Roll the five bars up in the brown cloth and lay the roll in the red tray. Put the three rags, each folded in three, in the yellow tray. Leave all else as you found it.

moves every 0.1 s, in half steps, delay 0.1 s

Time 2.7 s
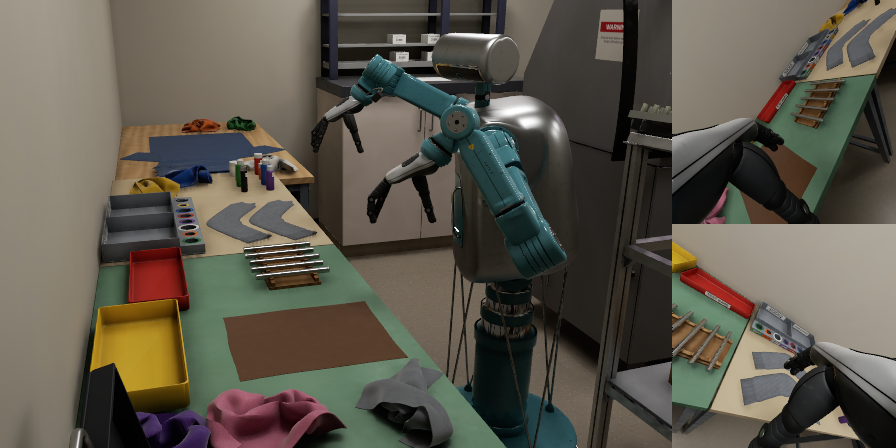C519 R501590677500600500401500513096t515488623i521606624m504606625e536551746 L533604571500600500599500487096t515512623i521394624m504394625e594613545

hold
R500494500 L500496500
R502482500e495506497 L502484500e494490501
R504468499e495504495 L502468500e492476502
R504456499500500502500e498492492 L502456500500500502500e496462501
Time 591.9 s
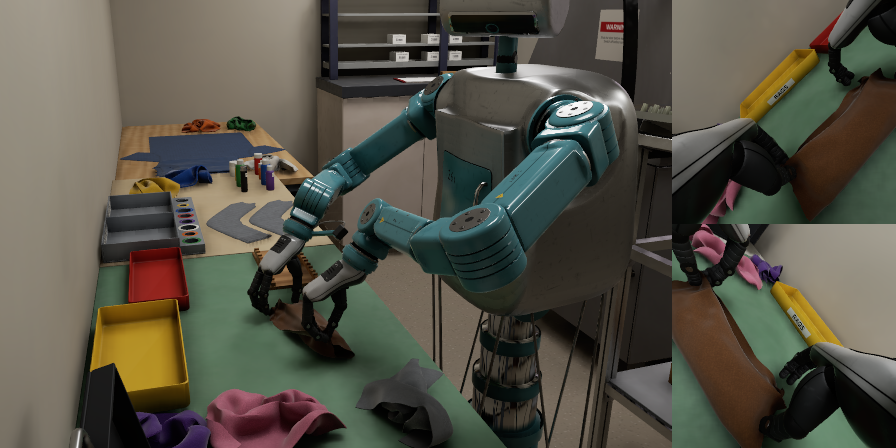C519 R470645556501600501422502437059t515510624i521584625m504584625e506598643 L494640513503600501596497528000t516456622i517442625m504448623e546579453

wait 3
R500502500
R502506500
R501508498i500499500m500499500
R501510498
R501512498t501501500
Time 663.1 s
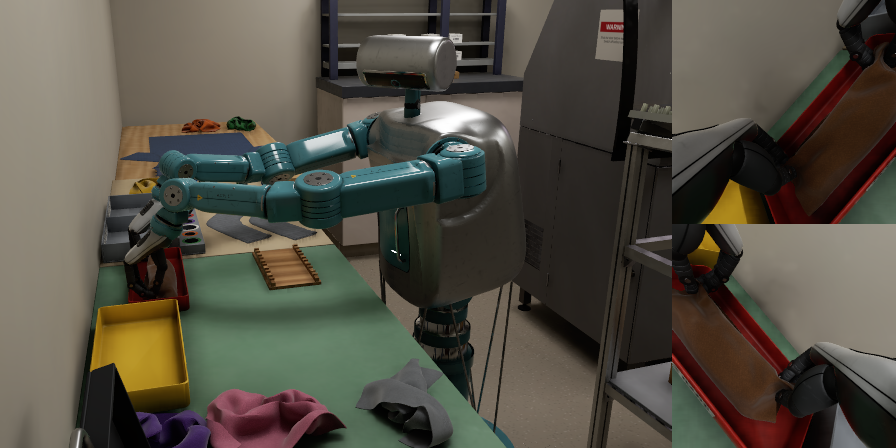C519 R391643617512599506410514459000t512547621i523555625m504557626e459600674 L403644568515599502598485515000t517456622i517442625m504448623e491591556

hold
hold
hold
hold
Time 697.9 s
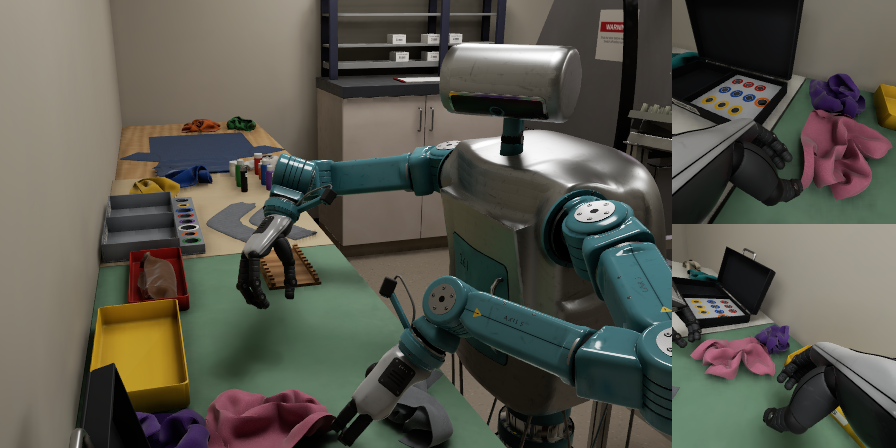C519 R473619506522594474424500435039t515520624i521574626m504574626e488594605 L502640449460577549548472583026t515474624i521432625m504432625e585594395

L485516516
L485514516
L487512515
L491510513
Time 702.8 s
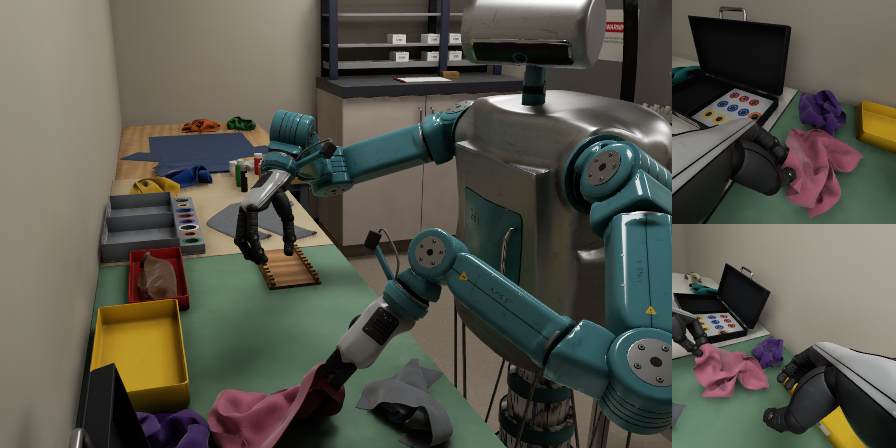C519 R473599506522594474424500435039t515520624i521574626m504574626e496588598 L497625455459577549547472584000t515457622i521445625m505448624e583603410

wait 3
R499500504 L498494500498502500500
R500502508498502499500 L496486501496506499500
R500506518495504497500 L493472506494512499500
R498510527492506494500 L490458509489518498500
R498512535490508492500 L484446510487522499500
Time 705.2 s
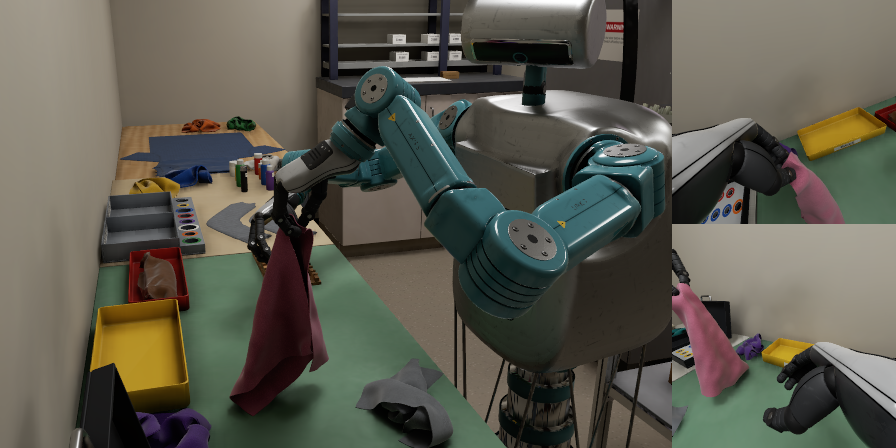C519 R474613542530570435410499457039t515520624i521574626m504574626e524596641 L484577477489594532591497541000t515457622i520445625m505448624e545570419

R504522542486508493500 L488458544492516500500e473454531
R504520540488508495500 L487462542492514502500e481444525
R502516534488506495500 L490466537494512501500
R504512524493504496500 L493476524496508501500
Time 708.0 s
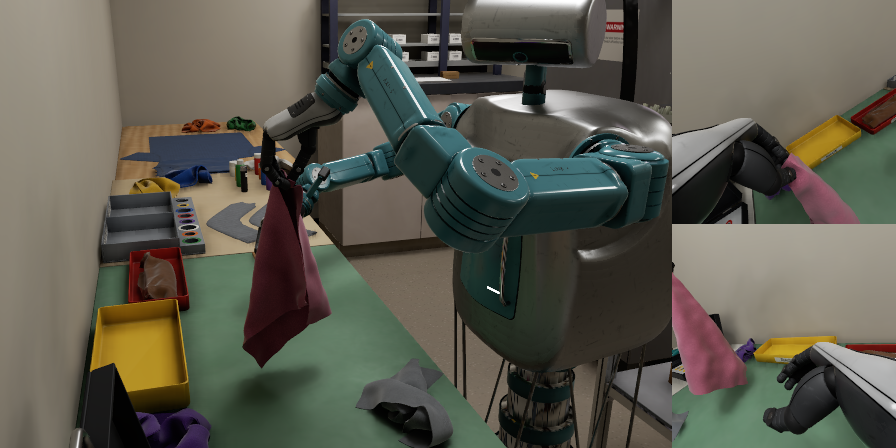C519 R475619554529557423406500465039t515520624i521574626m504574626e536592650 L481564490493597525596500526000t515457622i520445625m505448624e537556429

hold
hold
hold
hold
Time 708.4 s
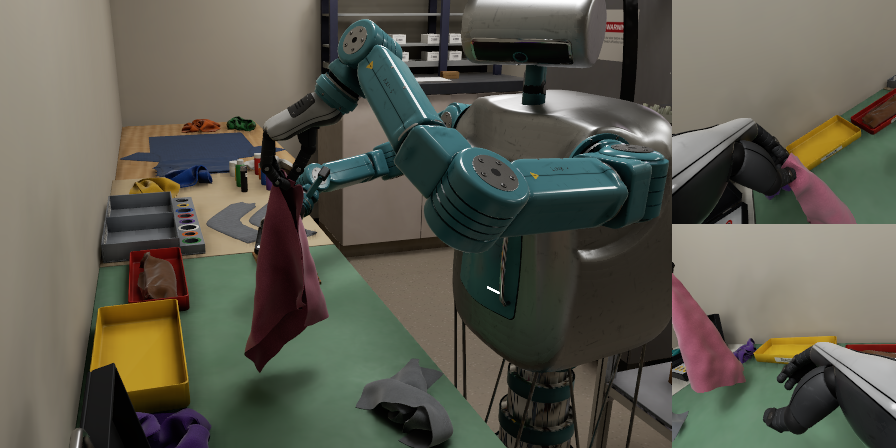C519 R475619554529557423406500465039t515520624i521574626m504574626e536592650 L481564490493597525596500526000t515457622i520445625m505448624e537556429

hold
hold
hold
hold
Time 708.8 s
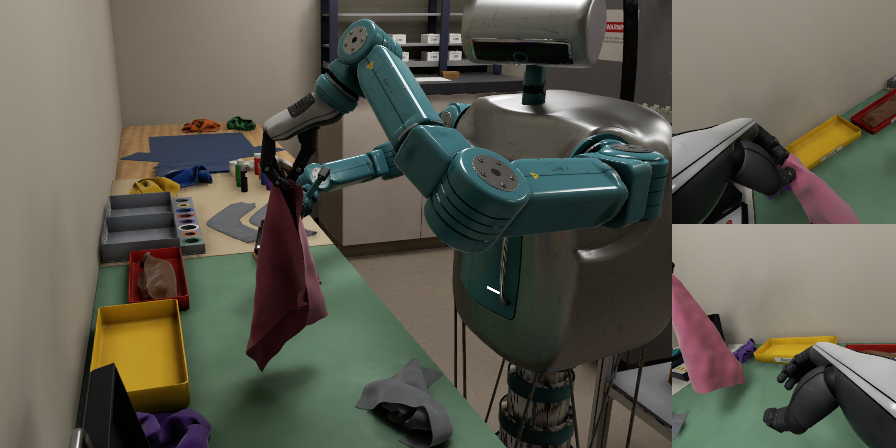C519 R475619554529557423406500465039t515520624i521574626m504574626e536592650 L481564490493597525596500526000t515457622i520445625m505448624e537556429

hold
hold
hold
hold
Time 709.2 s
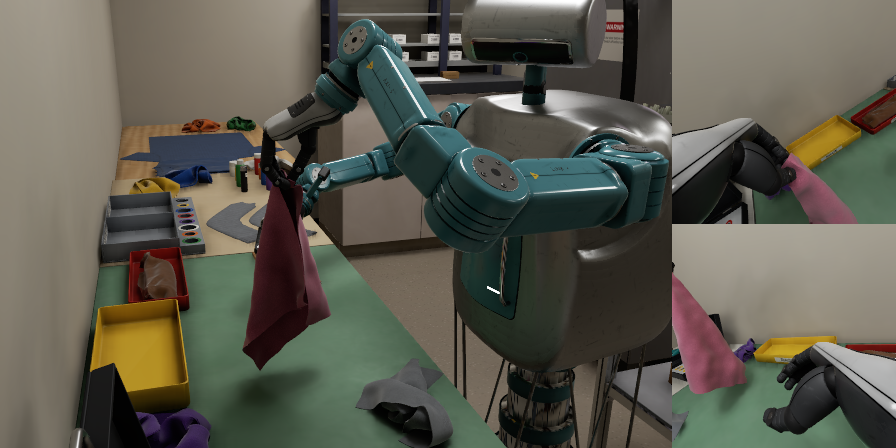C519 R475619554529557423406500465039t515520624i521574626m504574626e536592650 L481564490493597525596500526000t515457622i520445625m505448624e537556429

hold
hold
hold
hold
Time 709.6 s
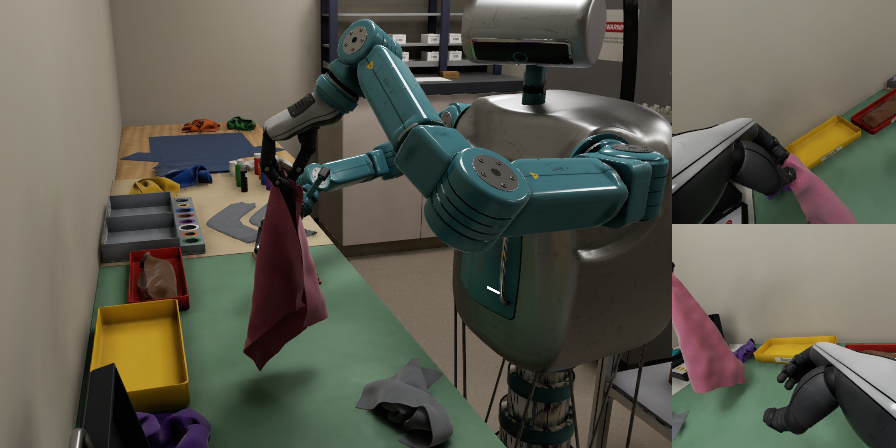C519 R475619554529557423406500465039t515520624i521574626m504574626e536592650 L481564490493597525596500526000t515457622i520445625m505448624e537556429

hold
hold
hold
hold
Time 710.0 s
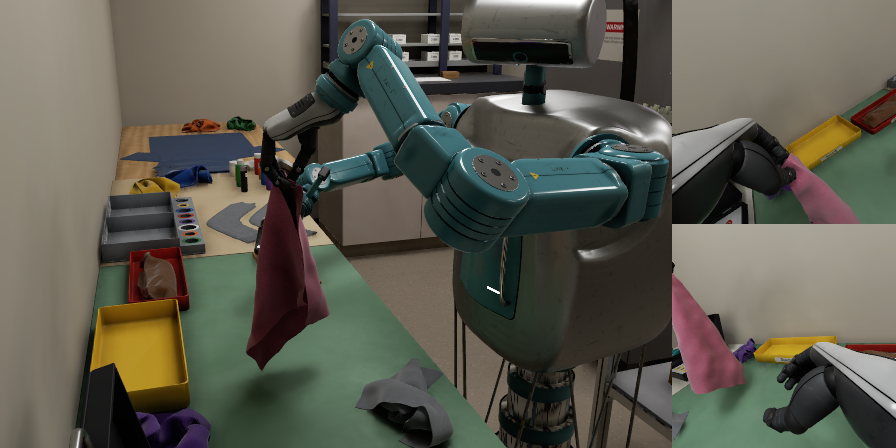C519 R475619554529557423406500465039t515520624i521574626m504574626e536592650 L481564490493597525596500526000t515457622i520445625m505448624e537556429

hold
hold
hold
hold
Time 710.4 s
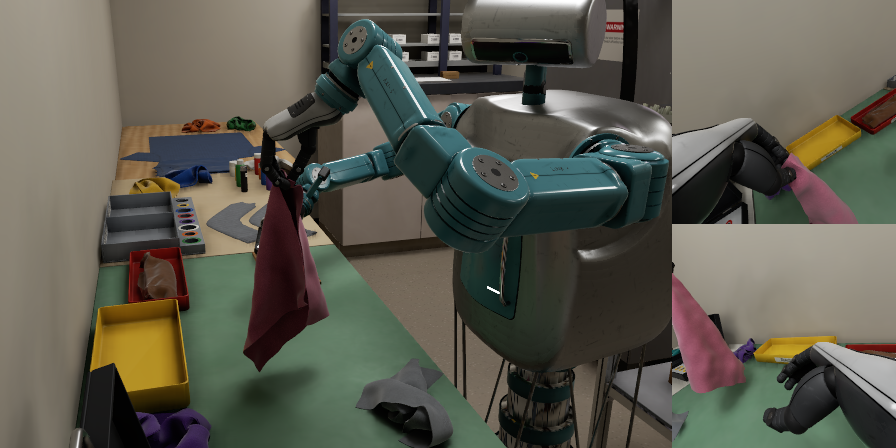C519 R475619554529557423406500465039t515520624i521574626m504574626e536592650 L481564490493597525596500526000t515457622i520445625m505448624e537556429

hold
L500500500498502500500
L500500500498506500500
L500498502500512500500
L500498502500518500500
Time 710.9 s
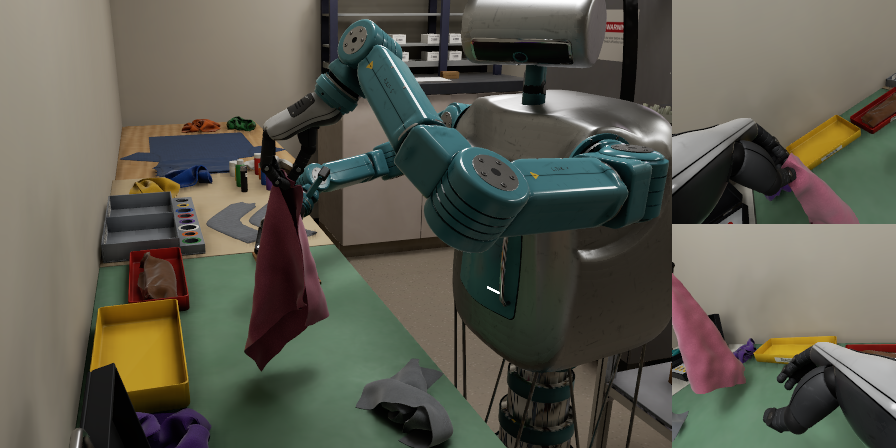C519 R475619554529557423406500465039t515520624i521574626m504574626e536592650 L481564490493597524597501524000t515457622i520445625m505448624e537556429

L500498500500524500500
L500498500500526500500
L498498500499526502500
L499498502499526502500
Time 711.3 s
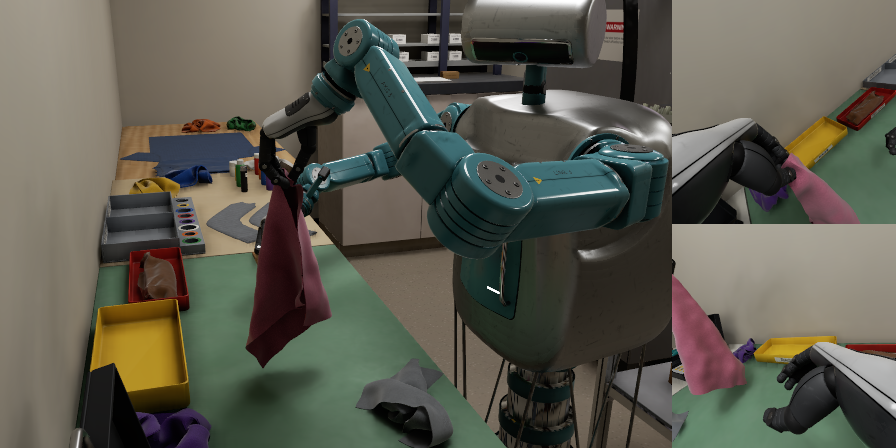C519 R475619554529557423406500465039t515520624i521574626m504574626e536592650 L481564490497597525600501508000t515457622i520445625m505448624e538557427

L500498502500526500500
L500498502500526500500
L500498502498528500500
L500498502498528500500
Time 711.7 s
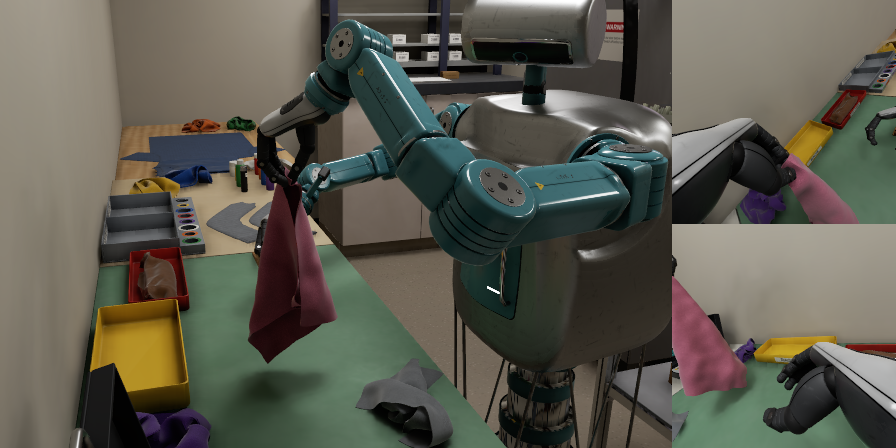C519 R475619554529557423406500465039t515520624i521574626m504574626e536592650 L481564491501597524599501489000t515457622i520445625m505448624e539559426

L500498502500526500500
L499498502500526502500
L499498502499528502500
L500498502498526500500
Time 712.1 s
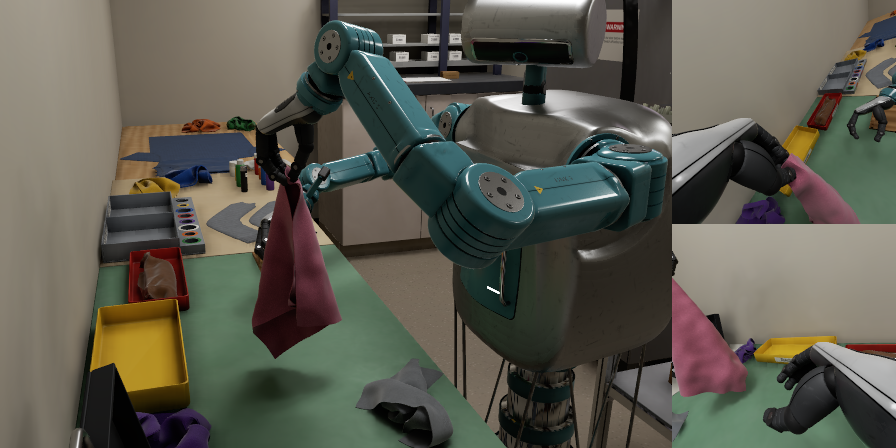C519 R475619554529557423406500465039t515520624i521574626m504574626e536592650 L481563491505597523595502469000t515457622i520445624m505448624e538560427

L500498502500526500500
L500498502500526500500
L500498502498526500500
L500498502498528500500i500511496
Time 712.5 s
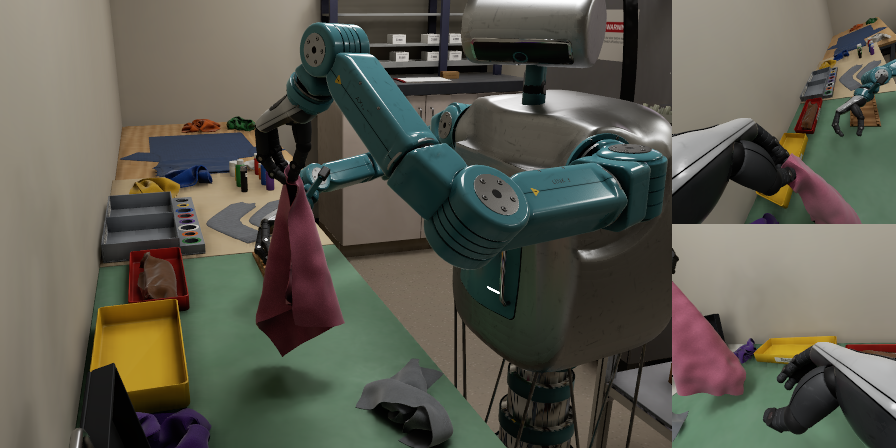C519 R475619554529557423406500465039t515520624i521574626m504574626e536592650 L481563491509597521587502450000t515457622i520445624m505448624e537561428

L500498502499528502500
L500498502499526502500
L500498502500526500500
L500498502500526500500
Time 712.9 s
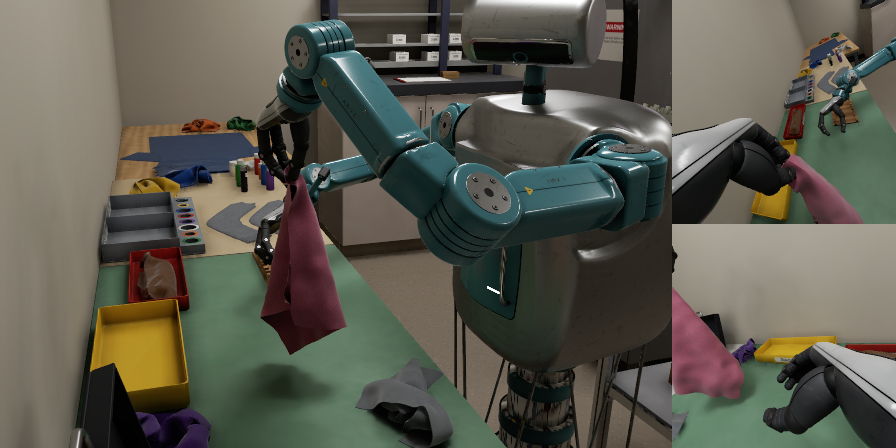C519 R475619554529557423406500465039t515520624i521574626m504574626e536592650 L481562492512598517575502434000t515457622i521446625m505448624e536561431

L499498502498526500500
L500498502498526500500
L501498504498526500500
L501498504498528500500
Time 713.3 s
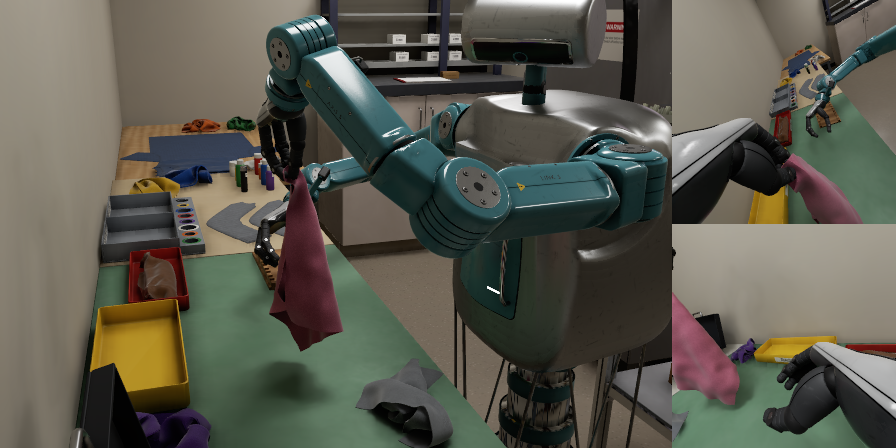C519 R475619554529557423406500465039t515520624i521574626m504574626e536592650 L481562492515598514560502420000t515457622i521446625m505448624e534560434

L500498502498528500500
L500498502498526500500
L500498502500526500500
L500498502500526502500e493478514
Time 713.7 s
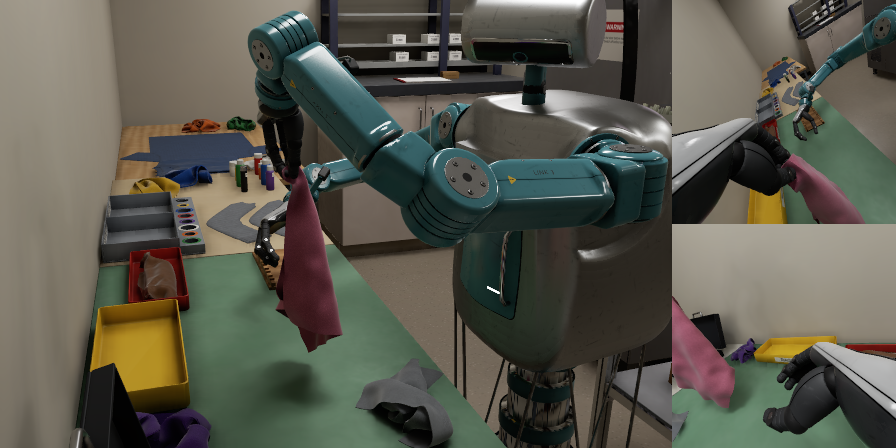C519 R475619554529557423406500465039t515520624i521574626m504574626e536592650 L482561492517598509543501410000t515457622i521446625m505448624e531558439

L501498504499526502500e496470511
L500498502498526500500e497470515
L501498504498528500500e498472519
L500498502498526500500
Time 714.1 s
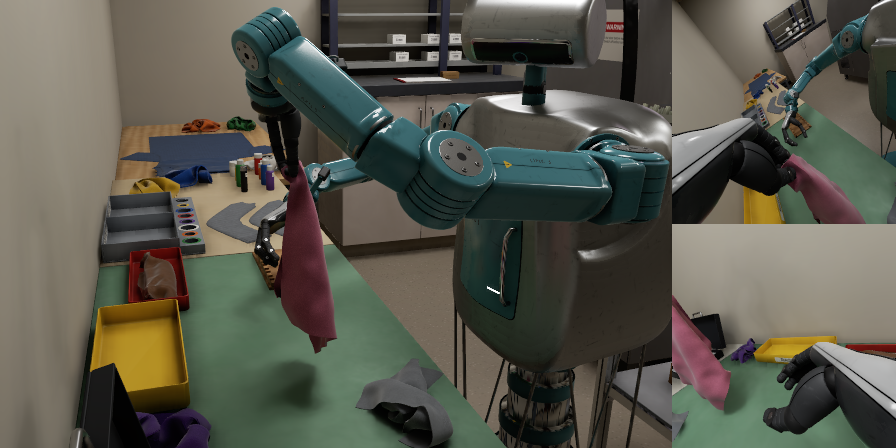C519 R475619554529557423406500465039t515520624i521574626m504574626e536592650 L482561493518598505524501403000t515457622i521446625m505448624e530552442

L500498502498526500500e497470523
L500498502500526500500
L500498502500524500500e496476528
L500500502498522500500
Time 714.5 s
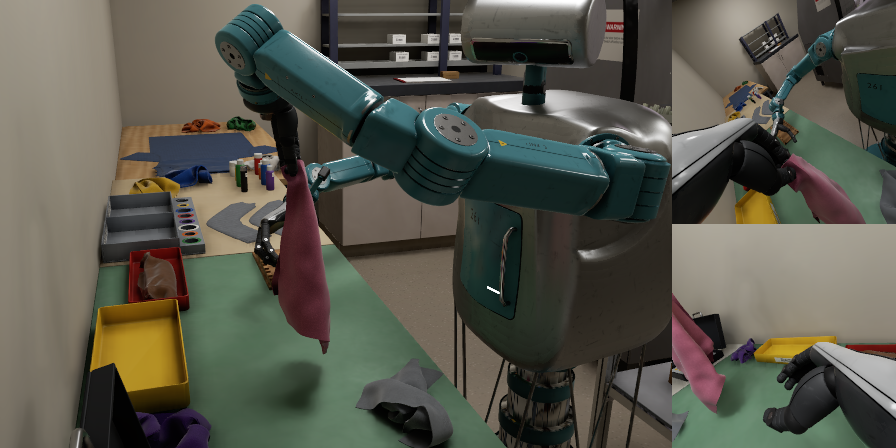C519 R475619554529557423406500465039t515520624i521574626m504574626e536592650 L482561493518598501504500400000t515457622i521446625m505448624e529547447

L500498502499516502500e500480516
hold
L500498500500502500500
L500500500
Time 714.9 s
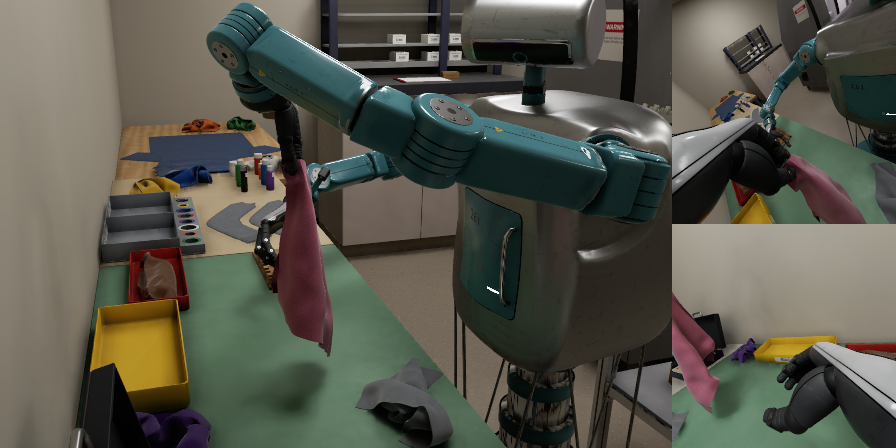C519 R475619554529557423406500465039t515520624i521574626m504574626e536592650 L482560493517599498493500400000t515457622i521446625m505448624e529543451

hold
hold
hold
hold
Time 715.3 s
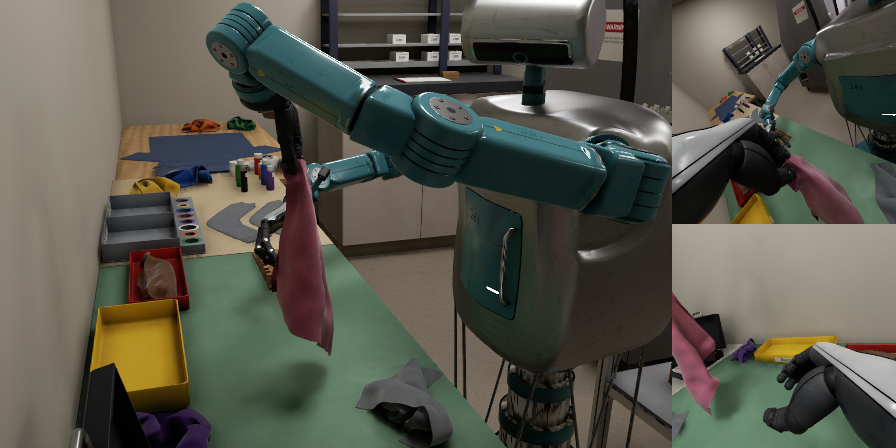C519 R475619554529557423406500465039t515520624i521574626m504574626e536592650 L482560493517598498492500400000t515457622i521446625m505448624e529543451

hold
hold
hold
hold
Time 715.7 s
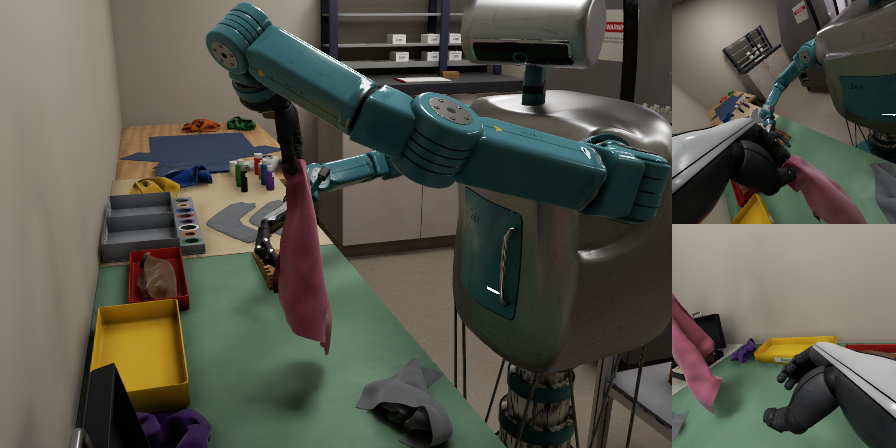C519 R475619554529557423406500465039t515520624i521574626m504574626e536592650 L482560493517598498492500400000t515457622i521446625m505448624e529543451

hold
hold
hold
hold
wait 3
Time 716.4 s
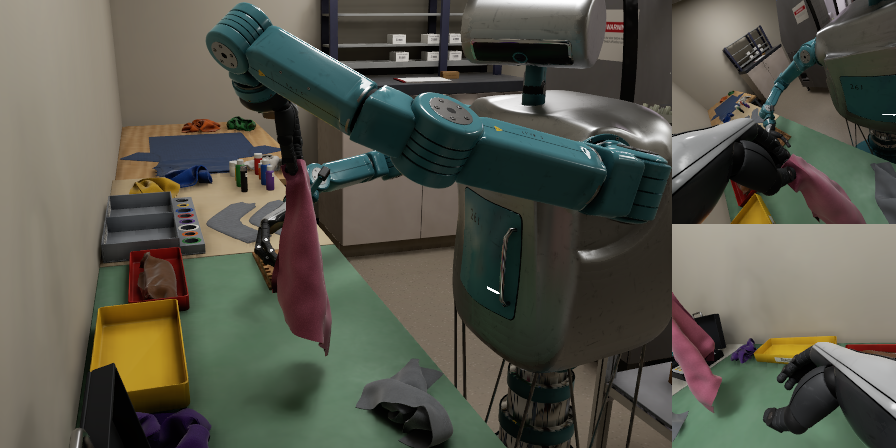C519 R475619554529557423406500465039t515520624i521574626m504574626e536592650 L482560493517598498492500400000t515457622i521446625m505448624e529543451

hold
hold
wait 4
L500500500500502500500
R500498500500498500500 L502500501500504502500
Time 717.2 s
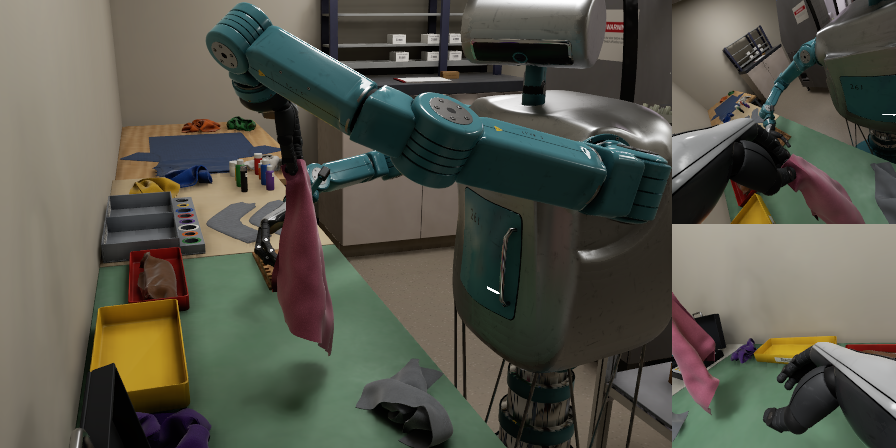C519 R475619554529557423406500465039t515520624i521574626m504574626e536592650 L482560493517598498492500400000t515457622i521446625m505448624e529543451

R498496499500496500500 L505500505503508503500
R495496497500494498500 L508500506505512503500
R493496496498494499500 L508500508505514503500e503496497
R493494496498494499500 L509500510507516504500
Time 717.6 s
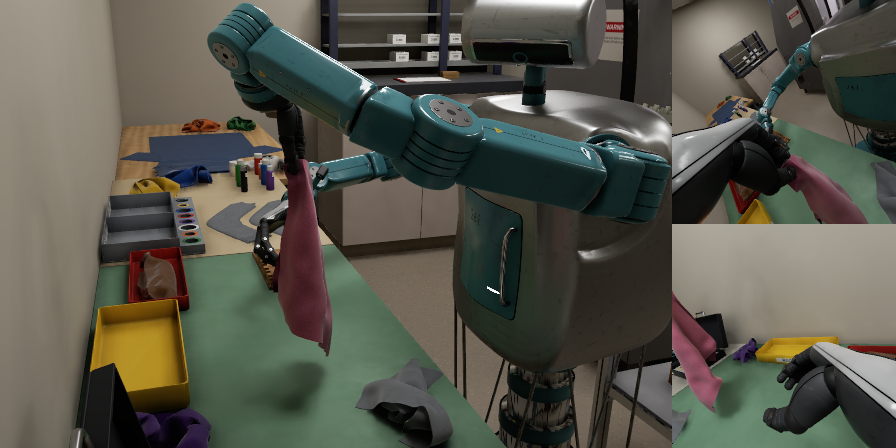C519 R475618554531557424407500462039t515520624i521574626m504574626e535593649 L483560494515599499487501401000t515457622i521446625m505448624e529544451

R493492496498492499500 L510498508508516506500
R493492496498492500500 L510500508507516504500
R493494496498492500500 L510500508505516505500
R493494496498492499500 L511500510505518505500e502498500
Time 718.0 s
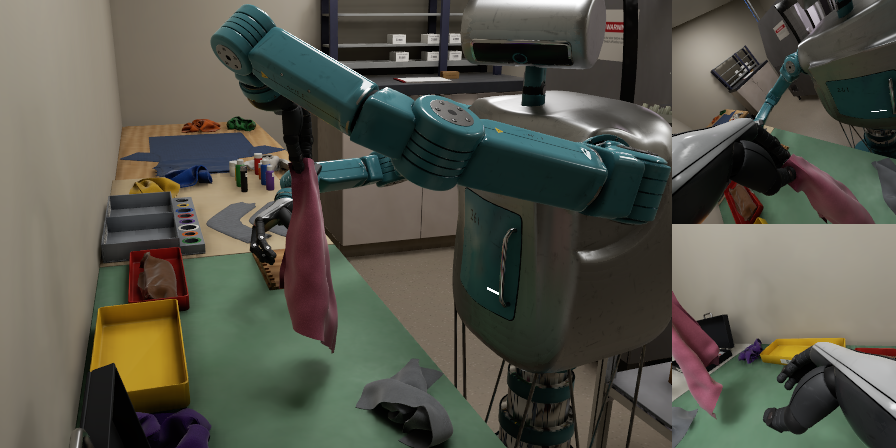C519 R473617553536556425410500457039t515520624i521574626m504574626e533596647 L485560496512599503475506403000t515457622i521446625m505448624e529544450

R493494496498492499500 L511500510507518504500
R493494496498492499500 L510500508507516504500
R495494495498492499500 L510500508507516504500
R493492496498492499500 L510500508506516507500
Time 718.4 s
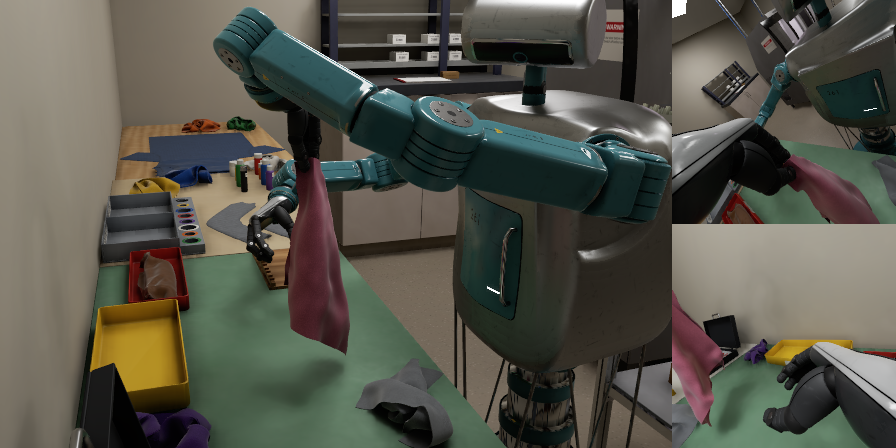C519 R472616552541554426412500452039t515520624i521574626m504574626e530598644 L487561498508599506462509408000t515457622i521447624m505448624e529544450

R493492496498492499500 L511500510506516507500
R493492496498492500500 L511500510507516504500
R493494496500492498500 L511500510507518504500
R493494496500492498500 L508500508505518505500e501494504
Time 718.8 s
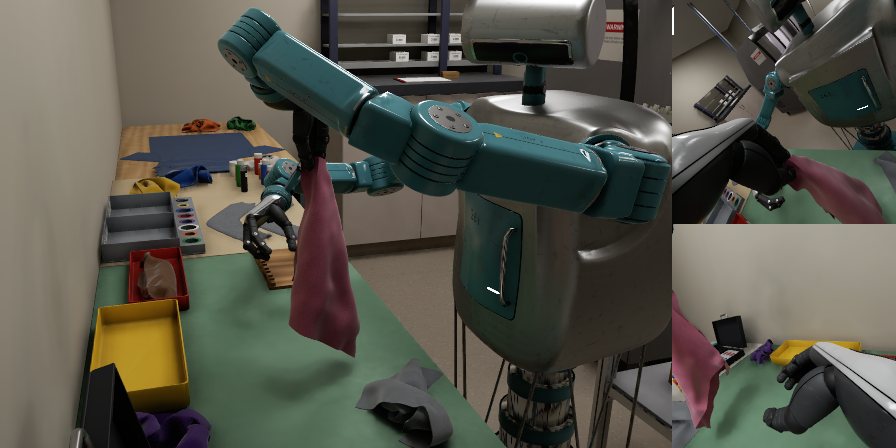C519 R471614551546552428416500446039t515520624i521574626m504574626e527600641 L489560500505599510451511413000t515457622i521447624m505448624e529546450

R493494496498494499500 L508500508505516505500e504490499
R495494495498494499500 L510500508507516504500
R495494495498492500500 L510500508507514504500
R493494496498494500500 L508500506505512503500
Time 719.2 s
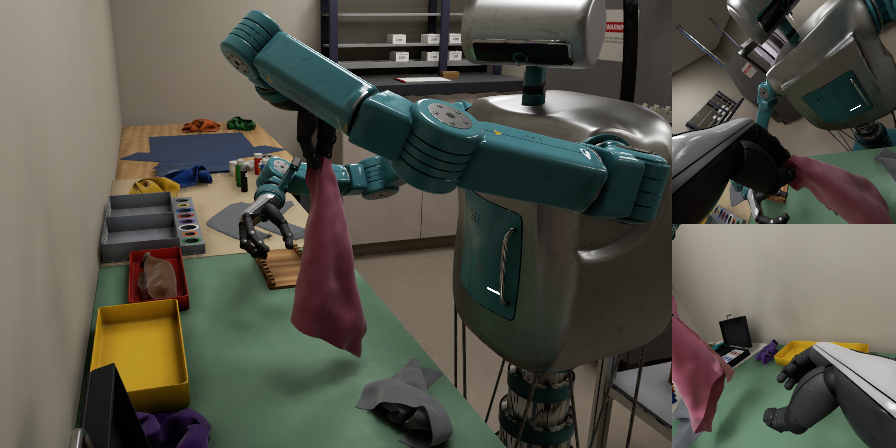C519 R470613550550551430419500442039t515520624i521574626m504574626e524601637 L491561502503599514440513421000t515457622i521447624m505448624e529545450

R495496497500496498500 L505500505503510503500
R498498500500498500500 L503500503
hold
R500500500500500500500
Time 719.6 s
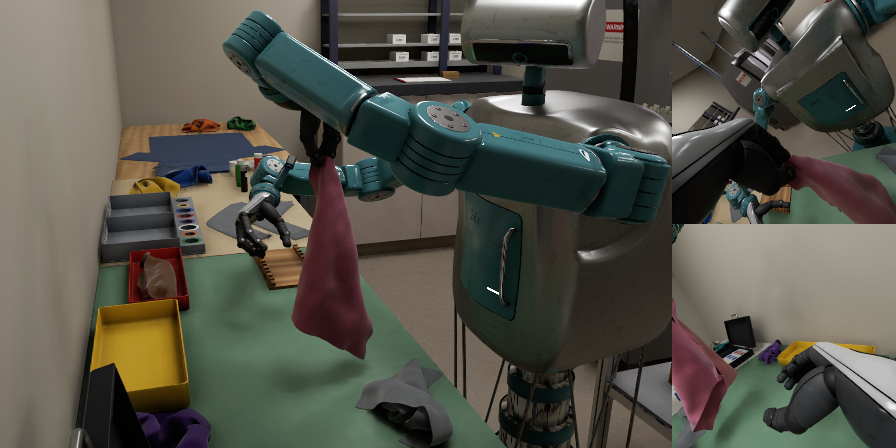C519 R469612550553550431421500439039t515520624i521574626m504574626e522601635 L492560503501599517434513426000t515457622i521447624m505448624e529545451

hold
hold
hold
hold
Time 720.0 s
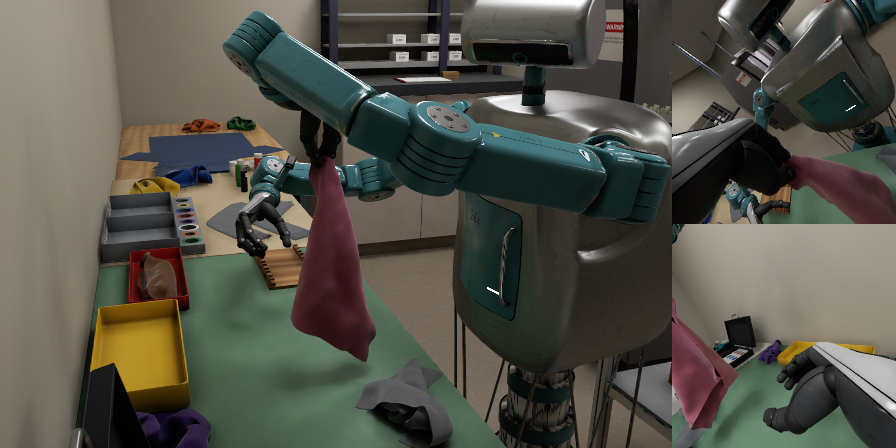C519 R469612550553550432421500439039t515520624i521574626m504574626e522601635 L492561504501599517435513426000t515457622i521447624m505448624e529545451

hold
hold
hold
hold
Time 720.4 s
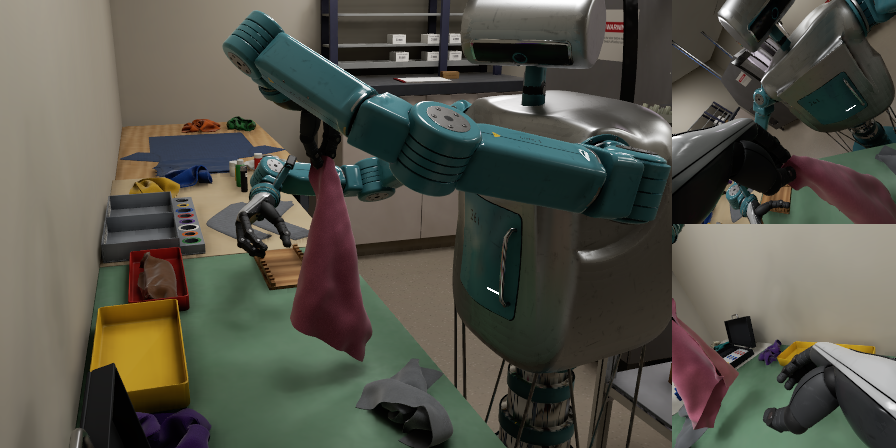C519 R469612550553550431421500439039t515520624i521574626m504574626e522601635 L492561504501599517435513426000t515457622i521447624m505448624e529545451

hold
hold
hold
hold
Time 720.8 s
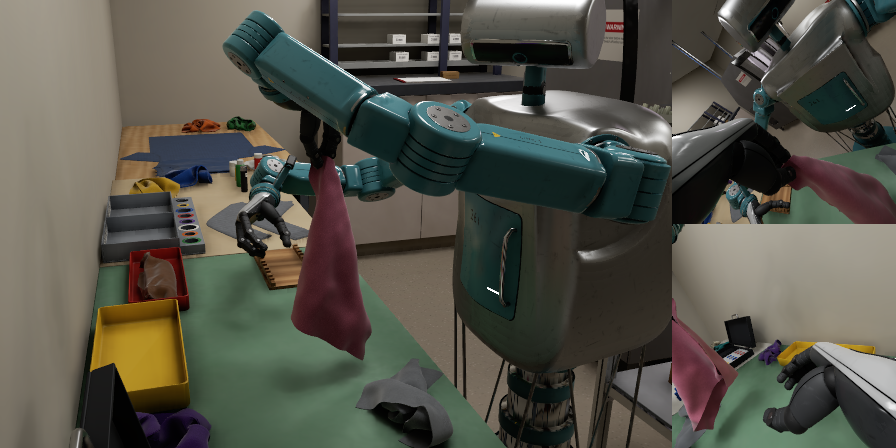C519 R469612550553550431421500439039t515520624i521574626m504574626e522601635 L492561504501599517435513426000t515457622i521447624m505448624e529545451

hold
hold
hold
hold
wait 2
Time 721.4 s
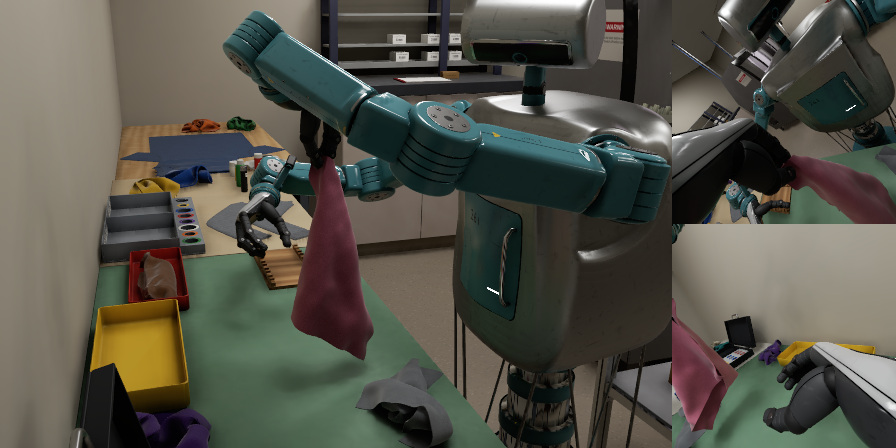C519 R469612550553550431421500439039t515520624i521574626m504574626e522601635 L492560504501599517435513426000t515457622i521447624m505448624e529545451

hold
hold
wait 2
R499498496500498500500
R498496490500492502500
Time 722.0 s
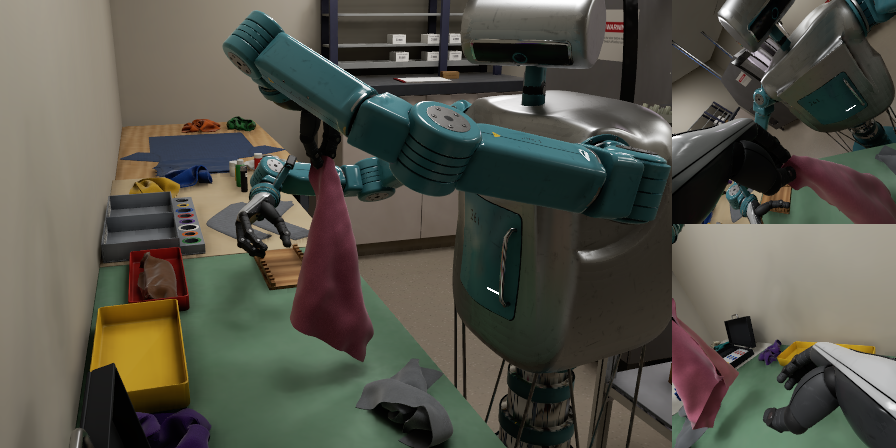C519 R469612550553550431421500439039t515520624i521574626m504574626e522601635 L492561504501599517435513426000t515457622i521447624m505448624e529545451

R493492479503484503500
R490488467505478505500 L500500500
R488482460506472509500
R487480456506468509500
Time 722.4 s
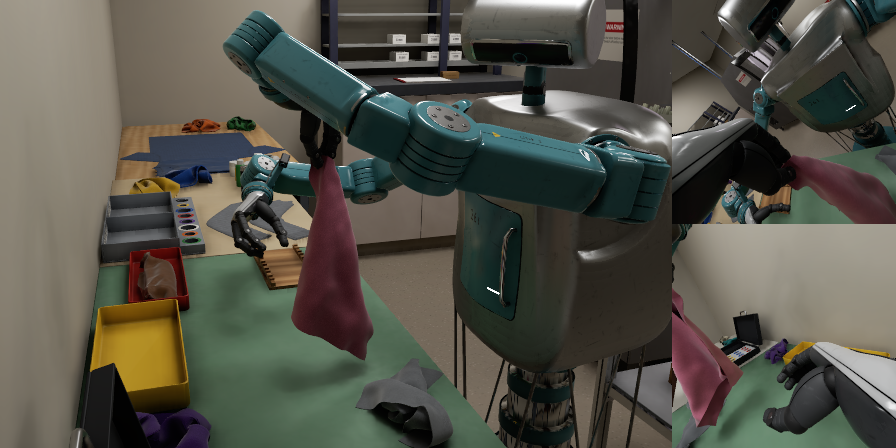C519 R468610546558553438428499431039t515520624i521574626m504574626e516601629 L492560504501599517435513426000t515457622i521447624m505448624e529545451

R487478454506468509500
R489480453506468509500
R489480453506468509500
R489480453506468509500
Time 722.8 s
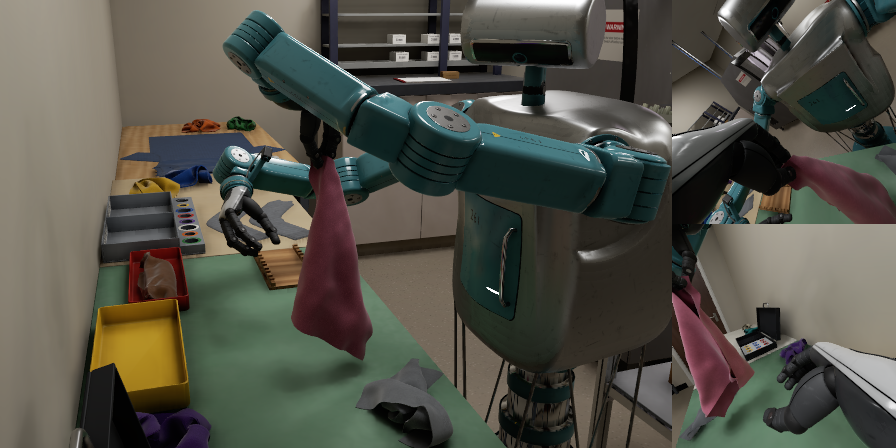C519 R465606537568559456446499416039t515520624i521574626m504574626e504597614 L492560504501599517435513426000t515457622i521447624m505448624e529545451

R493480454506468507500
R498482455504468507500
R506484457503468505500
R514486457503468505500
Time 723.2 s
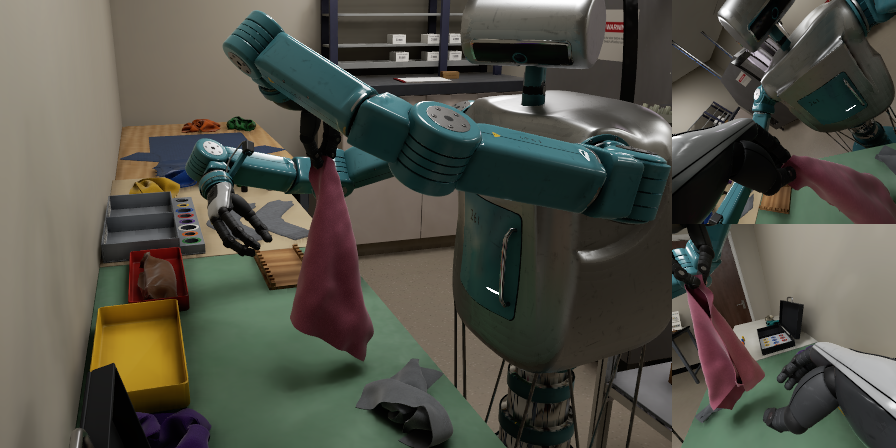C519 R464602528573564475468500405039t515520624i521574626m504574626e495588596 L492560504501599517435513426000t515457622i521447624m505448624e529545451

R519488460501468504500
R520488462500468502500
R520488464500470502500
R519490469500474502500
